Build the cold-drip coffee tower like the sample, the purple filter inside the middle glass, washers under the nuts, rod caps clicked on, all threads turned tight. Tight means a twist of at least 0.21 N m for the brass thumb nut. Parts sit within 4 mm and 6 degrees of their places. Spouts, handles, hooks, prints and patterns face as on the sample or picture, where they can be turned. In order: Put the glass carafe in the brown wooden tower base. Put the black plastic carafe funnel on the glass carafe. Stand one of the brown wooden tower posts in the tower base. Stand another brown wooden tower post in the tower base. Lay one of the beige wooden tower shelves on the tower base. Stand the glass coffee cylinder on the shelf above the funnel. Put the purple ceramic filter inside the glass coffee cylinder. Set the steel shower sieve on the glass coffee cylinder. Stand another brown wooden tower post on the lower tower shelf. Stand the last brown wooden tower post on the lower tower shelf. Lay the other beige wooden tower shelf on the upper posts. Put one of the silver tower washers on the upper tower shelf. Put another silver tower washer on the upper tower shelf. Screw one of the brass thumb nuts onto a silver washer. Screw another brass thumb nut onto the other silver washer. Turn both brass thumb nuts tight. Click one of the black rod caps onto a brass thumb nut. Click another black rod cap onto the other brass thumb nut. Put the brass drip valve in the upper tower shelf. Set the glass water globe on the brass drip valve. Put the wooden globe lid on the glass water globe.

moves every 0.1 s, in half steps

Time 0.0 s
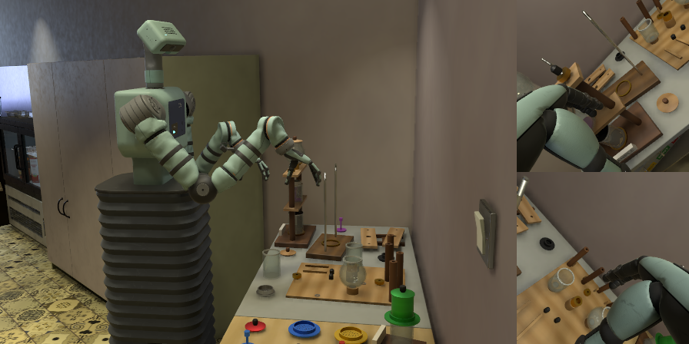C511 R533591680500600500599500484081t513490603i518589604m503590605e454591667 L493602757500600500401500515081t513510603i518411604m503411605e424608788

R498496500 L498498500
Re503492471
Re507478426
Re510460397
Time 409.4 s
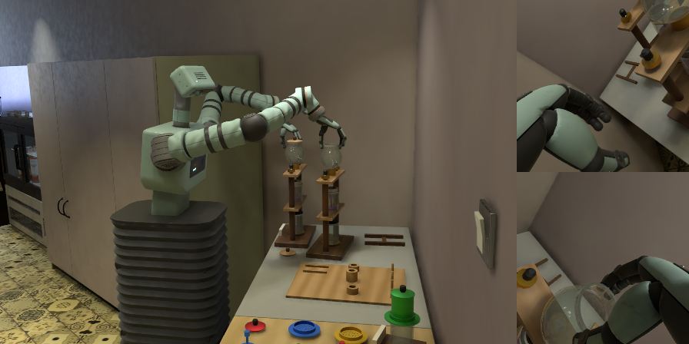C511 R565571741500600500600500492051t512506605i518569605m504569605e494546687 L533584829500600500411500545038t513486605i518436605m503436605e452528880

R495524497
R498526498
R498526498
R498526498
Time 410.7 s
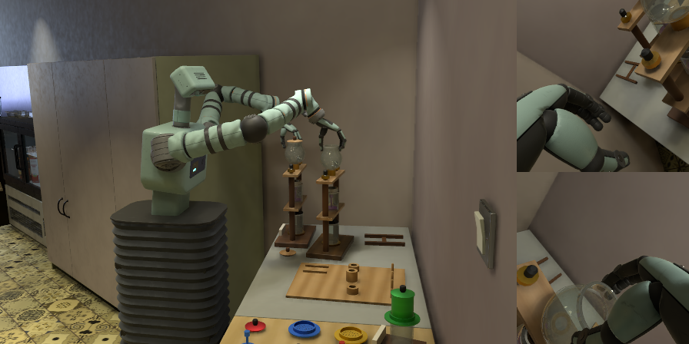C511 R565573740500600500600500492051t513506605i518569605m503569605e494547687 L533584829500600500411500545038t513486605i518436605m503436605e452529880

R498498498t500499500i500501500m500501500
R498496498t500499500i500501500m500501500
R496482499t500498500i500502500m500502500
R496464499t500498500i500502500m500502500
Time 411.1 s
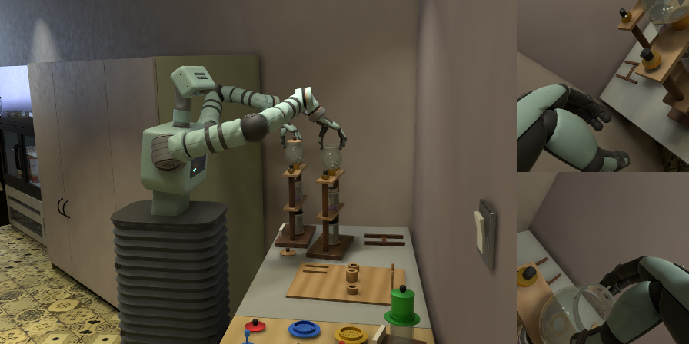C511 R565571740500600500600500492055t514503605i518572605m503571605e494546687 L533584829500600500411500545038t513486605i518436605m503436605e452529880

R489454496t500495500i500507500m500507500
R479450494t500493500i500509500m500509500
R459456489t499496500
R442466484
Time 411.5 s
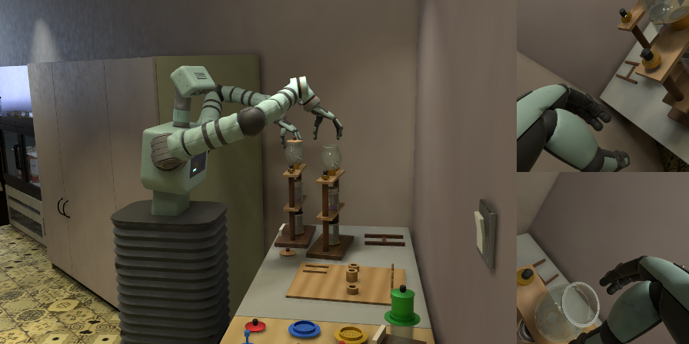C511 R559562739500600500600499492070t513497605i518580605m503580605e492541685 L533584829500600500411500545038t513486605i518436605m503436605e451528880

R429482480
R421498478
R421520480
R425538481
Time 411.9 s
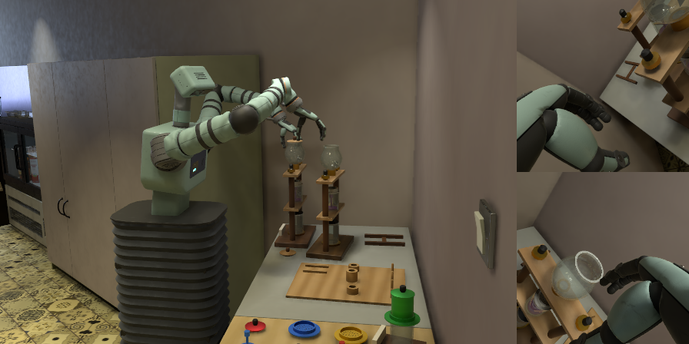C511 R543564735501600500600499492070t513498605i518581605m503580605e487538673 L533583829500600500411500545038t513486605i518436605m503436605e452528880

R432558484
R439576487
R447590489
R457594489e501554471
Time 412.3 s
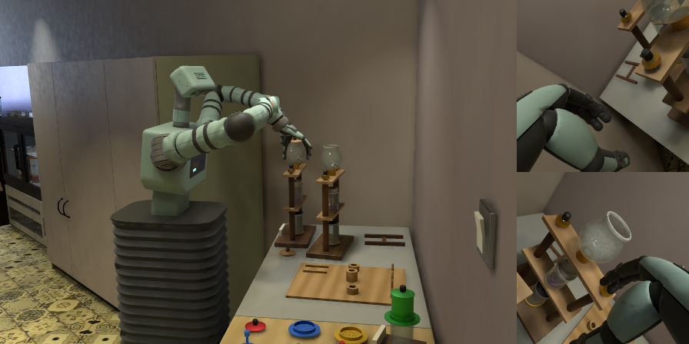C511 R531581732501600499600499492070t513498605i518581605m503580605e484543664 L533584829500600500411500545038t513486605i518436605m503436605e452529880

R466598492
R473600495
R477602496
R481602497
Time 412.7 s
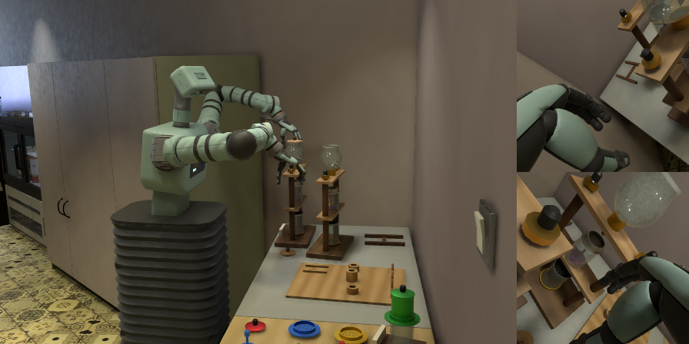C511 R526604731500600500600500492070t513498605i518581605m503580605e485556660 L533584829500600500411500545038t513486605i518436605m503436605e452529880

R483602497
R487602496
R489604498
R491602497
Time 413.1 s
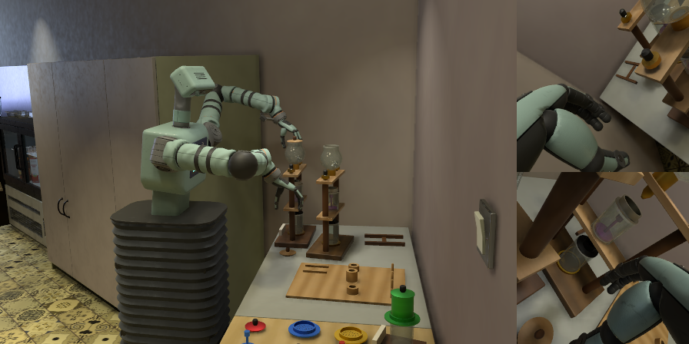C511 R524627731500600499600500492070t513498605i518581605m503580605e485571660 L533584829500600500411500545038t513486605i518436605m503436605e452529880

R494602499
R495600497
R495588497
R496574499
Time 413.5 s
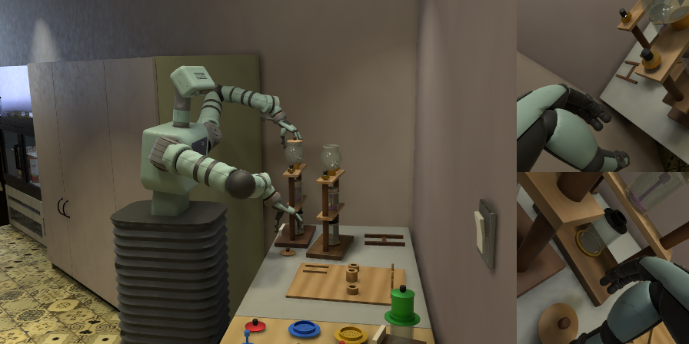C511 R523648731500600499600500492070t513498605i518581605m503580605e483587661 L533584829500600500411500545038t513486605i518436605m503436605e452529880

R496554499
R498536498
R498516498
hold
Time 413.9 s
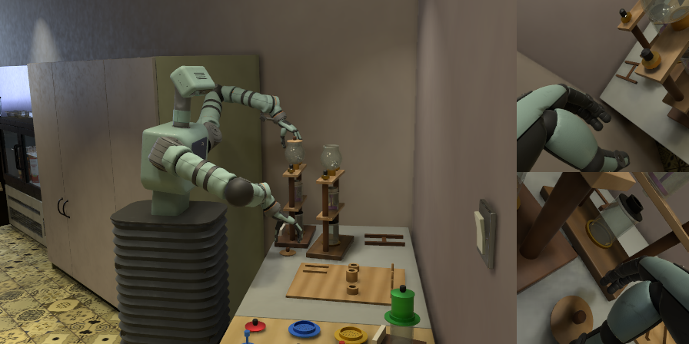C511 R523656731500600499600500492070t513498605i518581605m503580605e482593662 L533584829500600500411500545038t513486605i518436605m503436605e452529880

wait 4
R500498500
hold
hold
R498496500
hold
